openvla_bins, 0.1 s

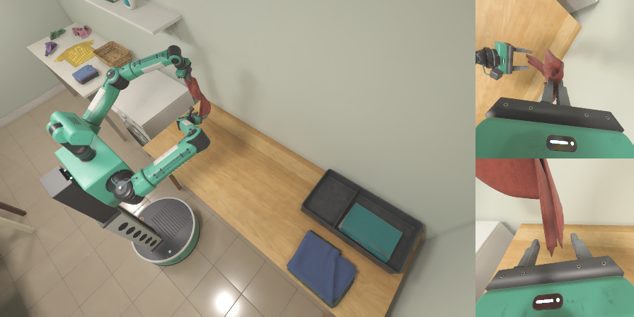R -256 -308 1585, 43 -44 79, 90 33 -30, 65. L -295 -494 1390, 18 26 95, 29 -94 20, 7. Base. Camera 1415, -8 -53 -84

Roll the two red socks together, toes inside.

130 126 132 128 128 128 143 128 128 128 128 128 128 17 128 128 128
